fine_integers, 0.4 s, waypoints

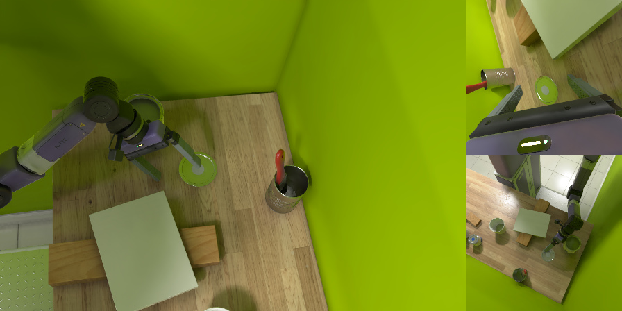R 295 -580 65, -33 -56 -76, 7 79 -61, 110. Camera -161 -523 1115, 41 -17 -90, -16 -98 12
29458,-58021,6489,-2446,-26903,8987,11000

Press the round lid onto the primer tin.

30780,-63511,4736,1333,-29588,4349,11000
